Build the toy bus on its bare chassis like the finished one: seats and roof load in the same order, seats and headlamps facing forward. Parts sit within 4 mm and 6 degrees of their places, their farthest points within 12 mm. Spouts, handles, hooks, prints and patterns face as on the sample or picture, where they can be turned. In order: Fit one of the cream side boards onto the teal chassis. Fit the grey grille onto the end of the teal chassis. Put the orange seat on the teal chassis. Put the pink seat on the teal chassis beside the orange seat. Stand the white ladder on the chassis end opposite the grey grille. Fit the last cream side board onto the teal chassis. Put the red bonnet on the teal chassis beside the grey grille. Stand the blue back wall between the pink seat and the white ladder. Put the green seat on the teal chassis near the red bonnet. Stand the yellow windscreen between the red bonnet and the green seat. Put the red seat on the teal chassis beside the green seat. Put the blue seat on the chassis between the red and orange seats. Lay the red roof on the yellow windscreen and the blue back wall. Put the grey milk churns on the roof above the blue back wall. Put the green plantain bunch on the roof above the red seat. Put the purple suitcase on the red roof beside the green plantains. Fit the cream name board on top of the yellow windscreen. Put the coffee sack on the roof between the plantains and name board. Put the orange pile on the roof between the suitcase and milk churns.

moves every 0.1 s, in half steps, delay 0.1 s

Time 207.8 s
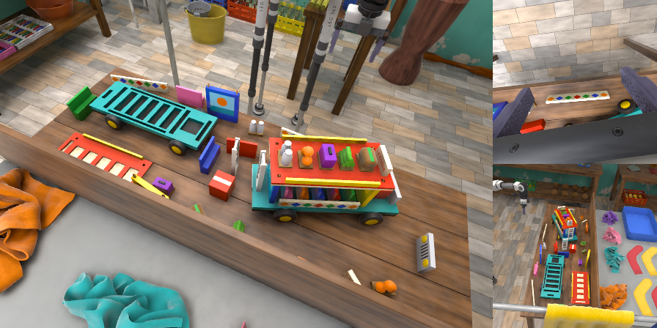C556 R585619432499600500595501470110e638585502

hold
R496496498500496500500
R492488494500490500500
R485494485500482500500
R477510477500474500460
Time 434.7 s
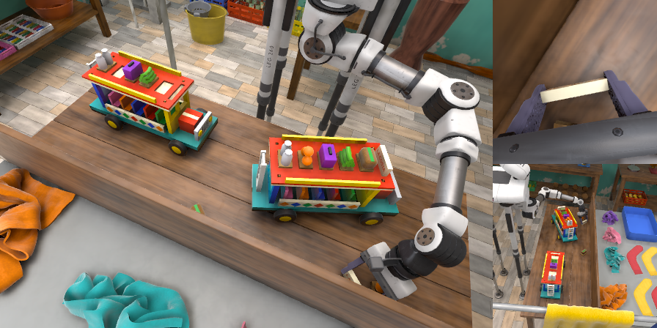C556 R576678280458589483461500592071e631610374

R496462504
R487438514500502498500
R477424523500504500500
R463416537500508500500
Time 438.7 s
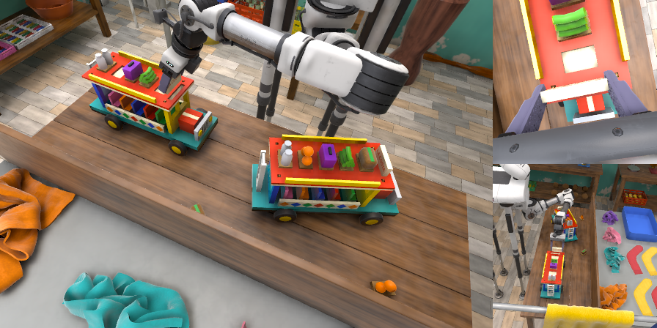C556 R456625400458589517539501592071e558575343

hold
R508510506502500498500
R512520512502502498500
R508522512
R500518508
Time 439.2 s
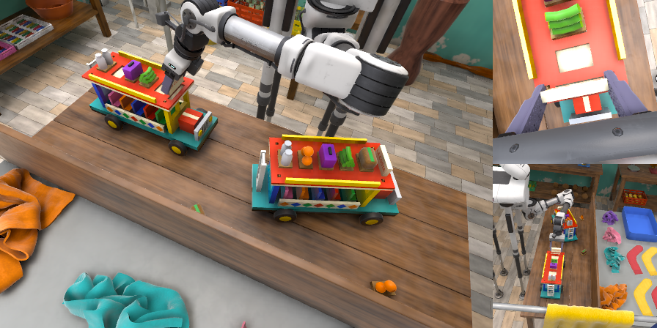C556 R457627402459589518540500592071e558576343

hold
hold
hold
R500500500
R500504500
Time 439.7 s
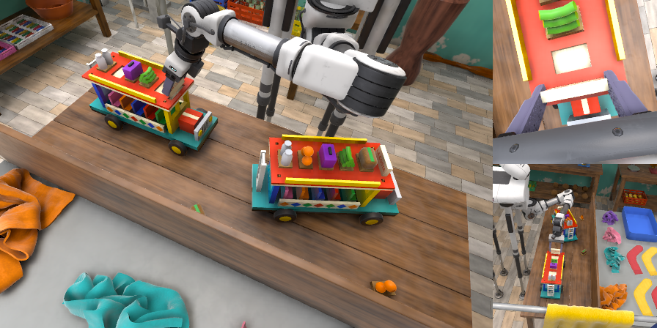C556 R457629402459589518540500592071e557576343

R500510498
R500510498
R500510500
R500508500
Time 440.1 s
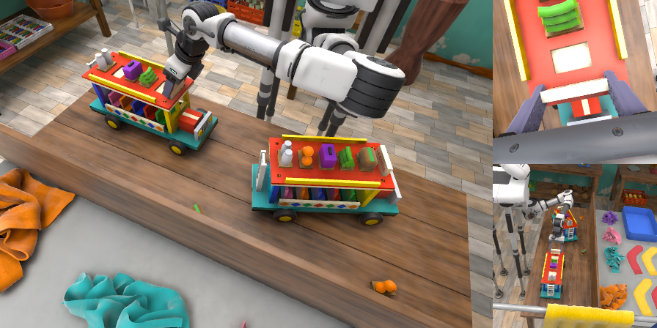C556 R457631402459589518540500592071e557577342

R500508500
R500510500
R500512500
R500510500
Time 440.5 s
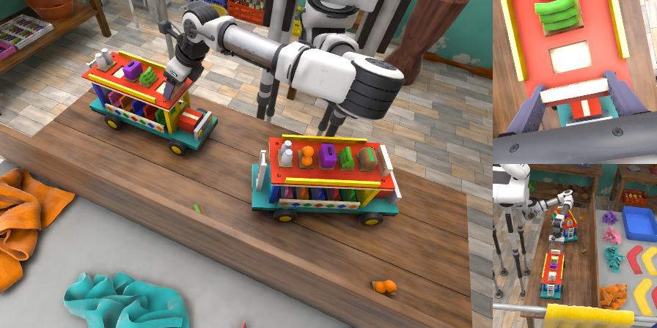C556 R457633402459589518540500592071e557578342

hold
R500506500500500498500
hold
hold
R500502500500500500510
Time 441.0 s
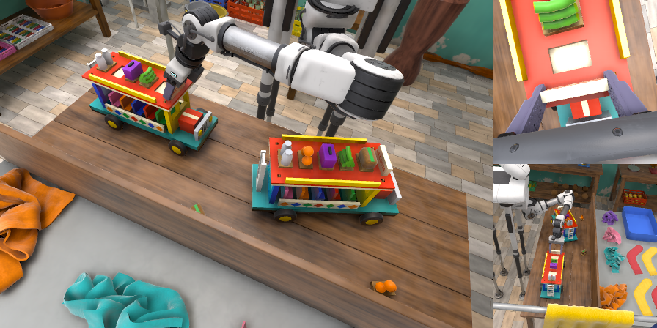C556 R457633402459590518540499592071e557578342

R500500500500500500507
hold
hold
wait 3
R500484500
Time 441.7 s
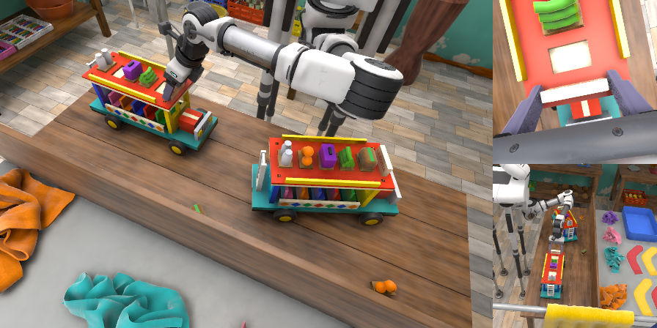C556 R457633402459590518540499592078e557578342

R502466498500500498500
R502448490500502496500
R505442482498504494500
R509456472496508490500
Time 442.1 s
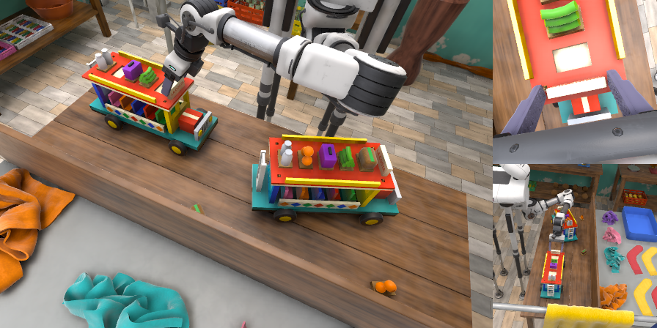C556 R457627401461590519541499591078e558576343

R512478460493512486469
R516506445489516482500
R521530433487520477500
R523548427485522475500
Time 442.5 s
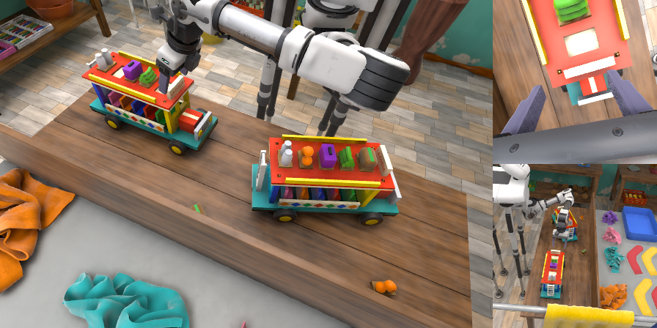C556 R460621393471594517548499588078e558574343

R523556423483522475500
R523558423483522477500
R523558423481522477500
R523558421479522477500
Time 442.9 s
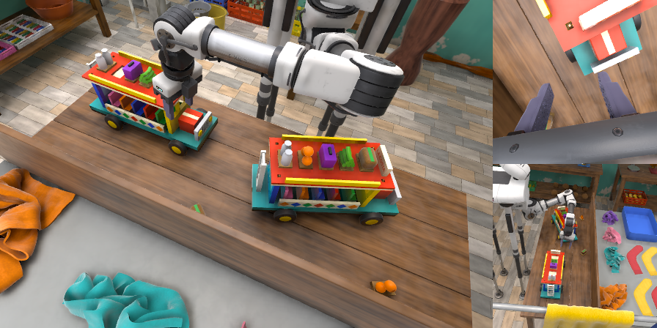C556 R464632377490599509562499579050e557577342

R521556421479522477500
R521556419479522479500
R521556419479524481500
R519554419477524481500
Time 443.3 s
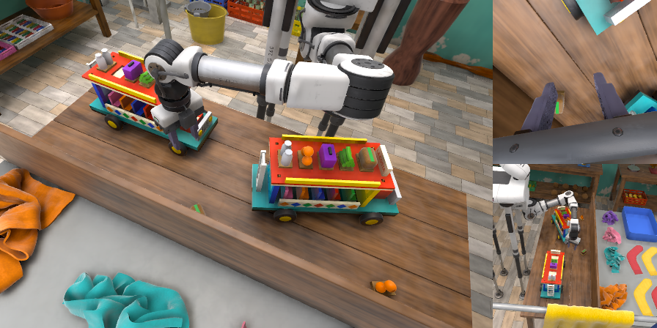C556 R469644361506600495573499568047e553578342

R519554421475522483500
R517552425475520485500
R517548429476520487500
R514542439480518489500
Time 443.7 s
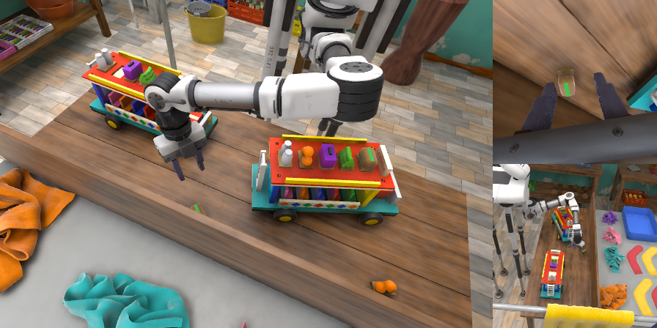C556 R473656344516596476583500555047e551580342

R512538450484514491500
R507528466488510494500
R503518480492506496500
R500508490
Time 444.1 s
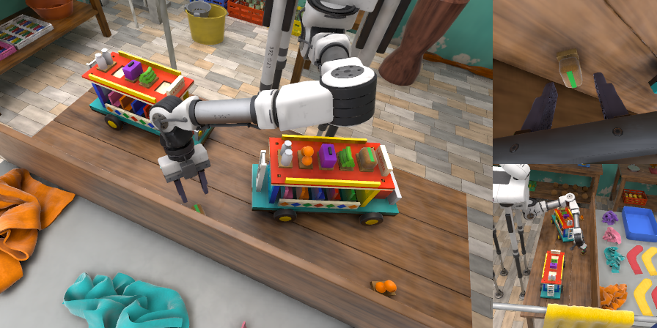C556 R476664333519591463589499546047e549581342

hold
hold
hold
R500512492
